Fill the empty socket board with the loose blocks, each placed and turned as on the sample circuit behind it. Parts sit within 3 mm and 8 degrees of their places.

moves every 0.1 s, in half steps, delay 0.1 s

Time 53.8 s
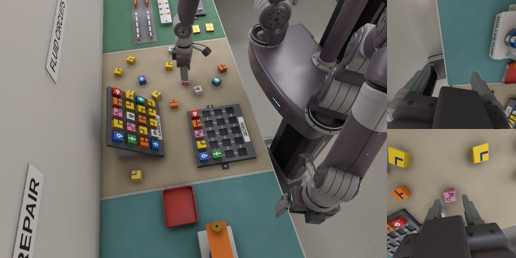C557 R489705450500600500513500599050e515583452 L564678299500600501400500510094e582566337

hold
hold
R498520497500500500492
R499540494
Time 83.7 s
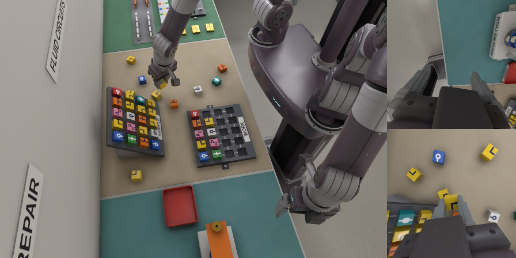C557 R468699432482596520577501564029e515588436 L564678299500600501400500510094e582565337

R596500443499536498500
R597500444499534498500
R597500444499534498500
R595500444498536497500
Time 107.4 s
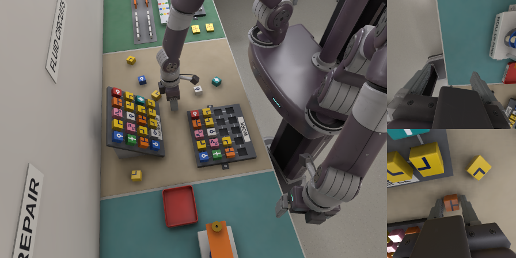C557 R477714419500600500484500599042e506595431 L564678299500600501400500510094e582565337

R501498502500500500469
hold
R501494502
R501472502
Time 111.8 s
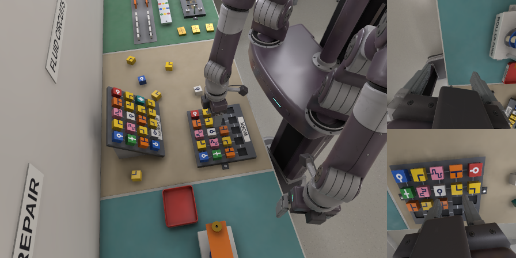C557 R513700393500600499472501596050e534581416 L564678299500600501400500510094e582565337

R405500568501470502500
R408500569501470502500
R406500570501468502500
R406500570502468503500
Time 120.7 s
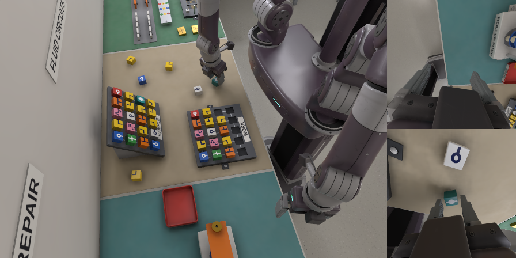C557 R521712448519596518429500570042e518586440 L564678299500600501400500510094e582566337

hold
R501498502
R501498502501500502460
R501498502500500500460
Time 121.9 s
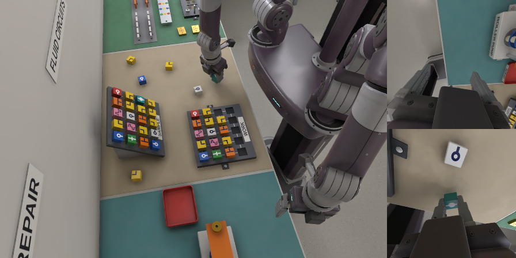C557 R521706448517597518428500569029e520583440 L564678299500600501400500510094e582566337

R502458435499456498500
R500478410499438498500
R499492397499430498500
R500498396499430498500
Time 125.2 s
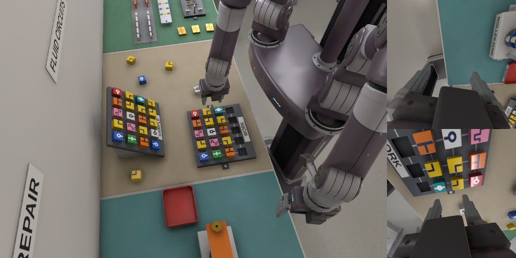C557 R511700413496597522402500483050e531580420 L564678299500600501400500510094e582566337

R401500557493494500500
R402498558493494500500
R404498557491494500500
R404500557491494500500
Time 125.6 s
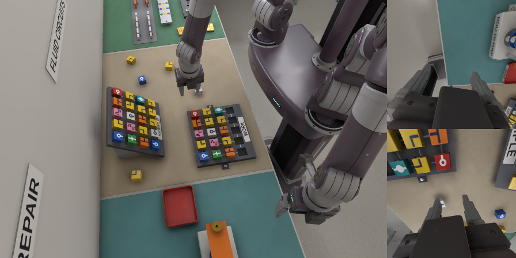C557 R490700425497599515402501478050e519581430 L564678299500600501400500510094e582566337

R402500558493494500500
R402498558493494500500
R404498557491494500500
R403500556491494500500
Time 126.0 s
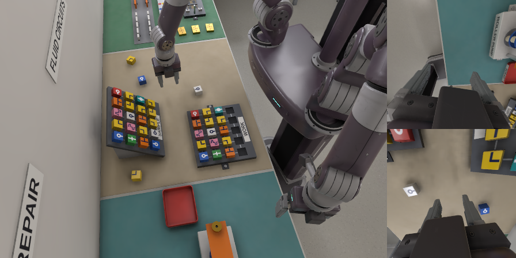C557 R470700437498600509403501474050e508585441 L564678299500600501400500510094e582566337

R403502556493494500500
R406504554493494500500
R423512546493494500500
R447524532496496500500
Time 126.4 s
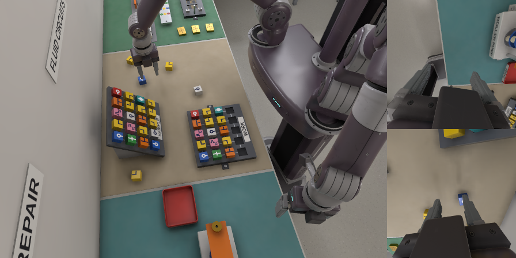C557 R450701448500600503405501470050e498593450 L564678299500600501400500510094e582566337

R471524519
R490512506
R498502501
hold
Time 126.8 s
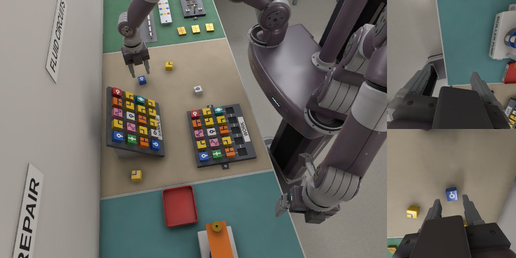C557 R442705453500600500405500468050e494600453 L564678299500600501400500510094e582565337

hold
R502522499498500501492
R502544499
R500546500
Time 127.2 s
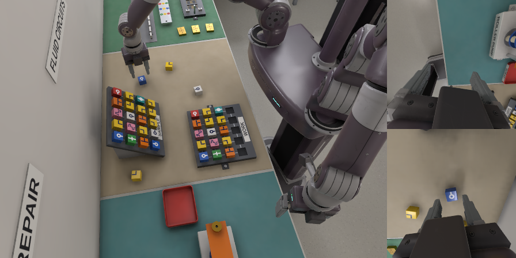C557 R442706453500600500405500468043e493601453 L564678299500600501400500510094e582565337

R500534500
R501518502
R503504501
hold
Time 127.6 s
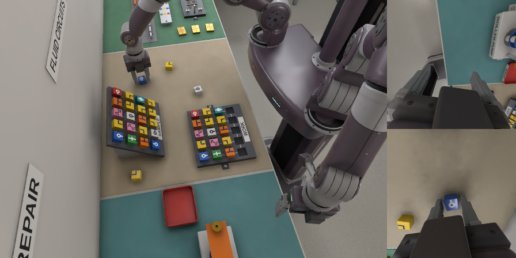C557 R442714453500600500405500468042e491607453 L564678299500600501400500510094e582566337

R503498501500500500460
R501498502500500500460
R501498502500500500460
hold
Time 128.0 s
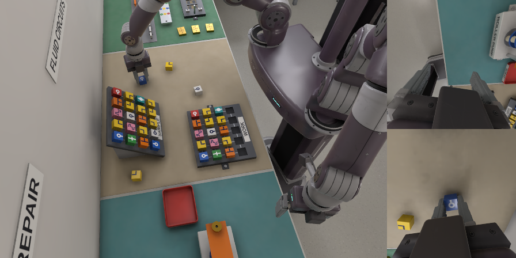C557 R442714453500600500405500468029e491607453 L564678299500600501400500510094e582566337

hold
R502498499
hold
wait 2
R501470502
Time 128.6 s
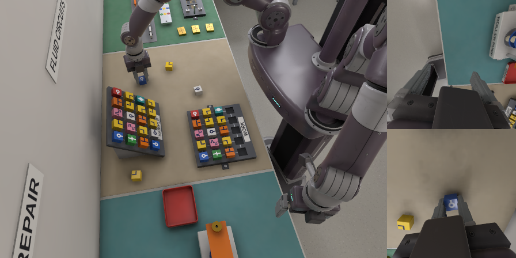C557 R442714452500600500405500468029e491607453 L564678299500600501400500510094e582566337

R504444500500502500500
R518434487500508500500
R536440470500518500500
R563458445499530498500
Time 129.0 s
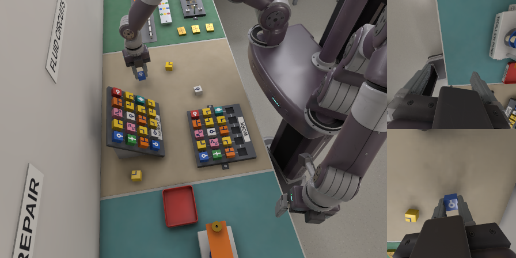C557 R444705451499600500404499471029e494600453 L564678299500600501400500510094e582565337

R585476424499542498500
R597490412499548498500
R601496410499550498500
R602500412499550498500
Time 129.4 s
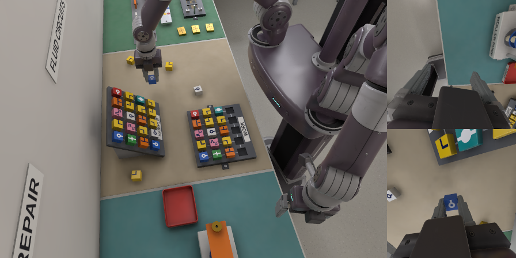C557 R459699437499600500400499498029e503589445 L564678299500600501400500510094e582566337

R599500416498550497500
R600500413498550497500
R598500414499550498500
R598500414499550498500
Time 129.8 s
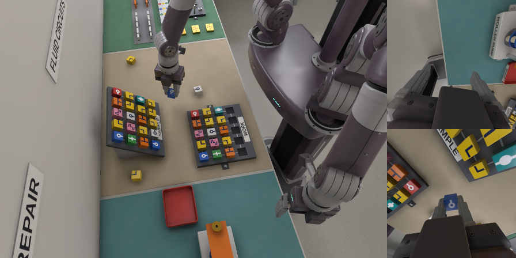C557 R479700419499600501406499533029e513583433 L564678299500600501400500510094e582566337

R598498414497550499500
R600498413497550499500
R601500415496550498500
R598500414496548498500
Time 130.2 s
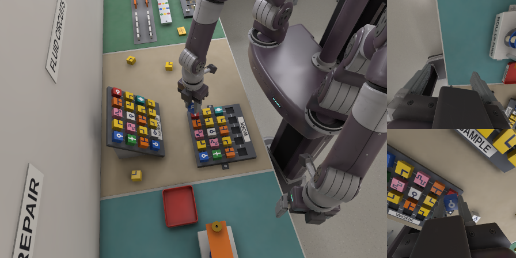C557 R499699400498600501424498565029e525581421 L564678299500600501400500510094e582566337

R600500413498550497500
R600500413498550497500
R600500413497550499500
R597504417497548499500
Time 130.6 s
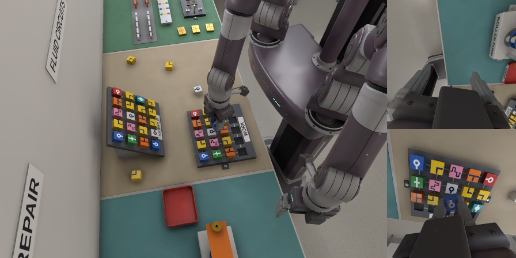C557 R519700382499600501451499587029e537581410 L564678299500600501400500510094e582566337

R592510422498546497500
R570520441498534497500
R545526463497522499500
R522520483
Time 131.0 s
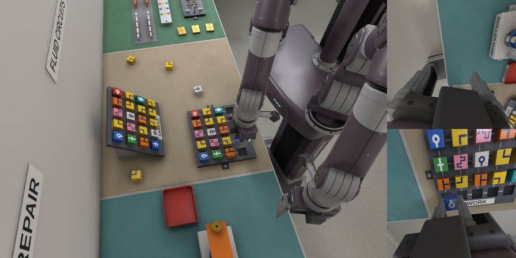C557 R536702367499600501480499598029e547585401 L564678299500600501400500510094e582565337

hold
R500500500499500498500
R501498502
hold
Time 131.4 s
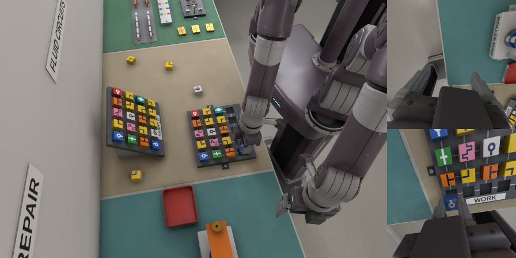C557 R539704364500600500484500599029e549587399 L564678299500600501400500510094e582565337

hold
hold
R499518503
R498534504
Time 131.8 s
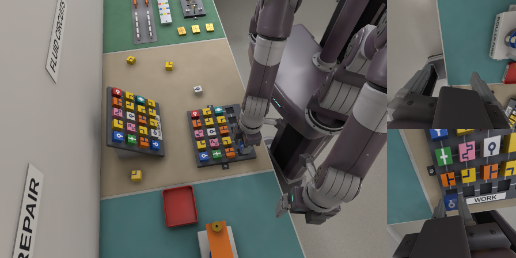C557 R539705364500600500484500599029e549587399 L564678299500600501400500510094e582566337

R498532504
R499520503
R501514502
R502512503
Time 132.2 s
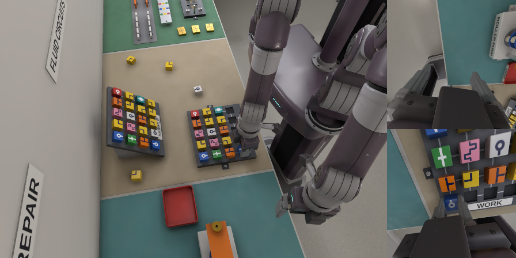C557 R539711364500600500484500599029e548592396 L564678299500600501400500510094e582565337

R501508502
hold
hold
R501502502500500500510
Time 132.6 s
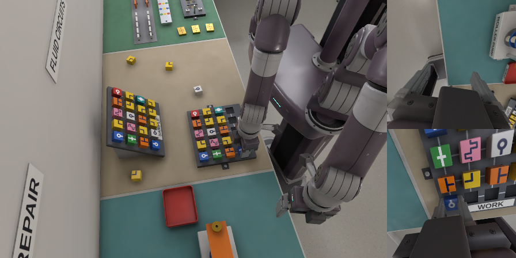C557 R539712364500600500484500599029e548593395 L564678299500600501400500510094e582565337

R501502502500500500506
hold
hold
R499484503
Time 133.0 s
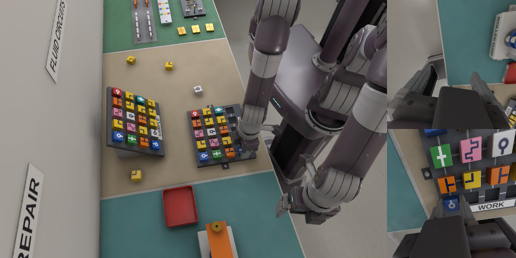C557 R539713364500600501484499599035e548593395 L564678299500600501400500510094e582566337

R499460503
R497444511
R488444528
R475460553500498500515e485458538
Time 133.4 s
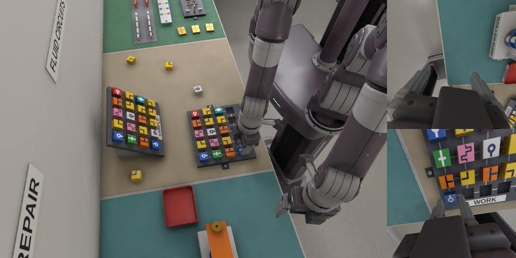C557 R538704365500600500484500599035e548588398 L564678299500600501400500510094e582565337

R459480581500496500500e471464537 Le500500500
R448494599500494500500
R445500605500494500500
R445500605501494502500
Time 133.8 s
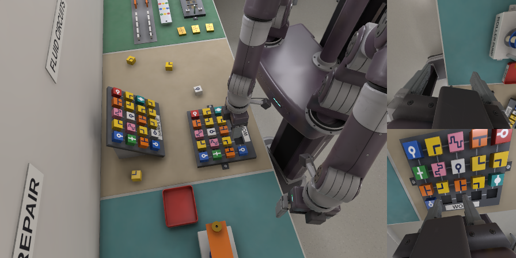C557 R529701382500600499481501598050e543580407 L564678299500600501400500510094e582566337

R446500607503494501500
R446500607503494501500
R446500607503494501500
R444500608501494502500
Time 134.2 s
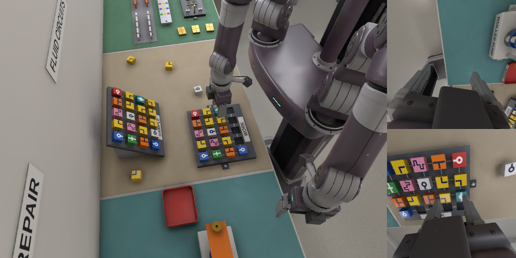C557 R518701404500600499477501597050e533577418 L564678299500600501400500510094e582566337

R444500608501494502500
R446502607
R448504603503496501500
R456512588503496501500
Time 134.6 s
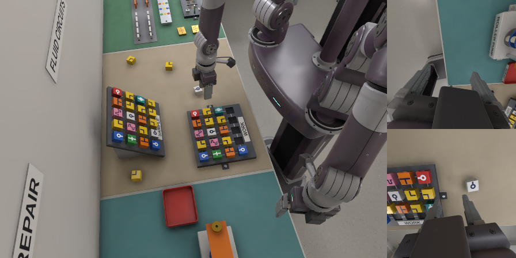C557 R507701425500600499473501596050e524576432 L564678299500600501400500510094e582566337

R469524564503496501500
R484524537
R493514516
hold
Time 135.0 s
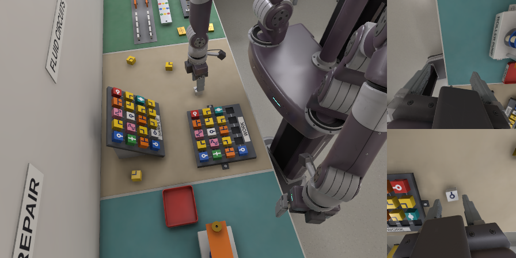C557 R501705436501600499471501596050e517579441 L564678299500600501400500510094e582566337

R501500502501500502500
hold
hold
hold
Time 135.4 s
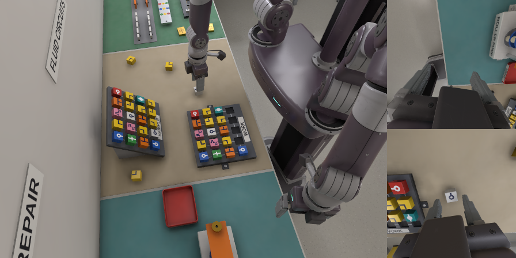C557 R501705436500600500471500596050e516580441 L564678299500600501400500510094e582566337

R501520502500498500492
R501542502
R501544502e477540492 Le499500498
R501532502e491532496 Le498500497
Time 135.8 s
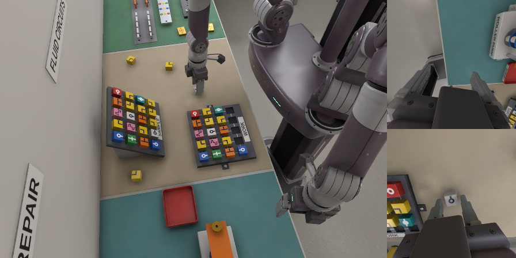C557 R501711436500600500470500595042e513584440 L564678299500600501400500510094e582566337

R503518501
hold
hold
R501498502500500500460
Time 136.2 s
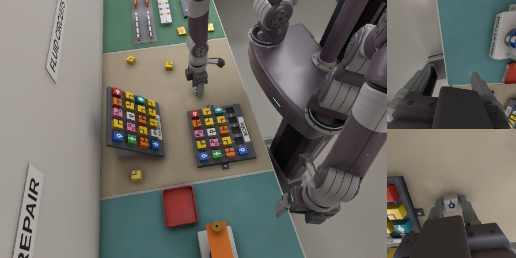C557 R501714436500600500470500595042e511588439 L564678299500600501400500510094e582565337

R501498502500500500460
R501498502500500500469
hold
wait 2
R501472502
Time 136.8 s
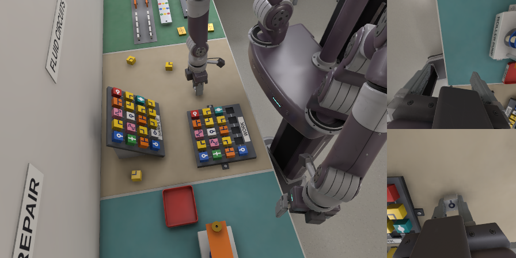C557 R501714436500600500470500595029e512588439 L564678299500600501400500510094e582565337

R503446498498502501500
R512436484498514501500
R523440464500528500500
R539456436502552499500
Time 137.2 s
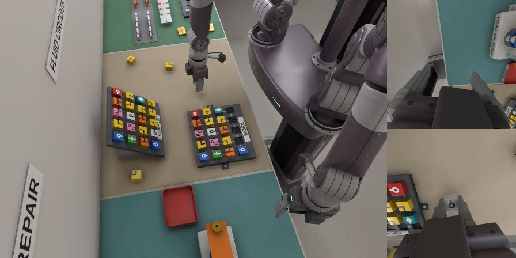C557 R502706435499600500474500597029e518581440 L564678299500600501400500510094e582565337

R553476412499572498500
R563492400497582499500
R565498396497584499500
R565500396496584498500
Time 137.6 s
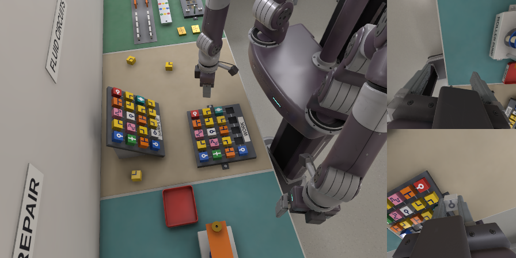C557 R511700419499600501520499598029e529576430 L564678299500600501400500510094e582565337

R564500399496584498500
R563500397497584499500
R564500399497584499500
R564504399496584498500
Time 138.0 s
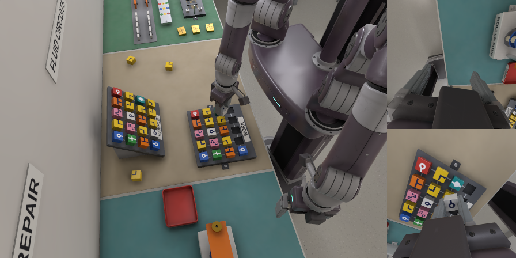C557 R524700397499600501572500570029e538577417 L564678299500600501400500510094e582565337

R559508406496578498500
R544518431497558499500
R528526456497538499500
R514518480497518499500
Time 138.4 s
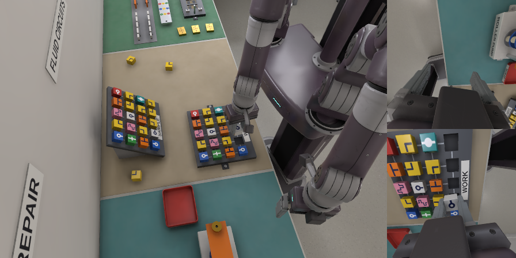C557 R535702378499600501597500524029e546582406 L564678299500600501400500510094e582565337

hold
R501500502
hold
R501504502
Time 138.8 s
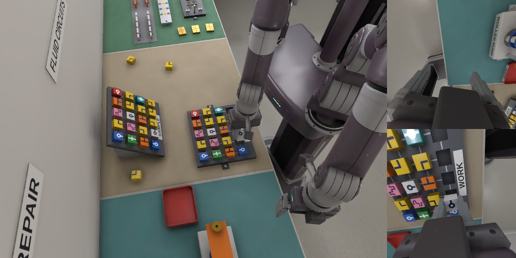C557 R537704376500600500599500516029e547584404 L564678299500600501400500510094e582565337

R502518503
R500534504
R499532503
R501522502
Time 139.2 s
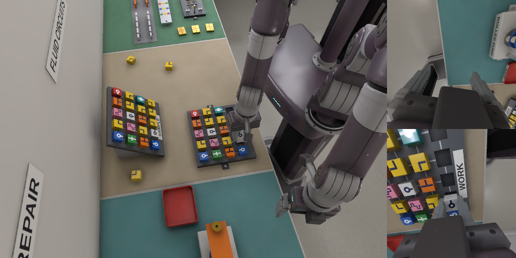C557 R537708376500600500599500516029e546587402 L564678299500600501400500510094e582565337

R501514502
R501512502
R501508502
hold
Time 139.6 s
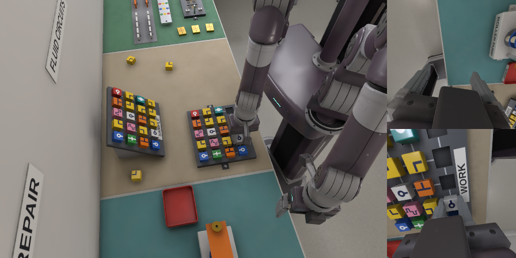C557 R537712376500600500599500516029e545590399 L564678299500600501400500510094e582565337

hold
R501502502500500500510
R499502503500500500506
hold
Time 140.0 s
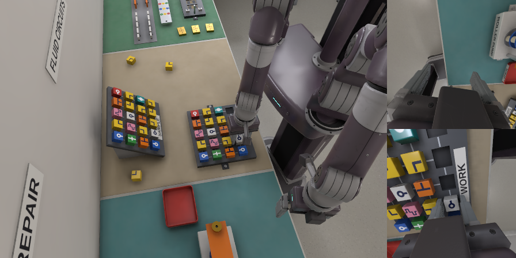C557 R537713376500600500599500516038e545590399 L564678299500600501400500510094e582565337

hold
R502486503
R502462503
R496444509500498500500
